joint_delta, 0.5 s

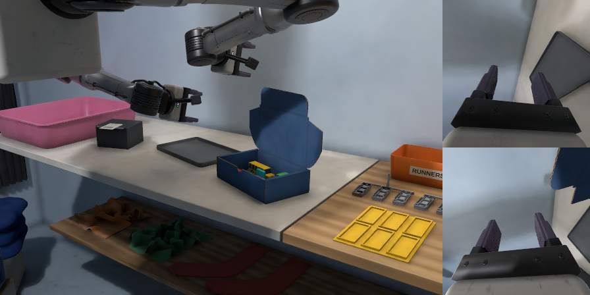R joints 88 23 -111 112 3 -85 19, 591 -46 311, 97 1 -24, -24 0 -97, 64. L joints 56 33 -96 112 -23 -83 10, 536 100 175, 97 1 -26, -26 -1 -97, 64. Torso joints 412. Base. Camera -354 -823 431, 71 65 -28, 67 -74 -1

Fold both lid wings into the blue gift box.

R500499500499501499500500 L500502500501500501500500 B500500367
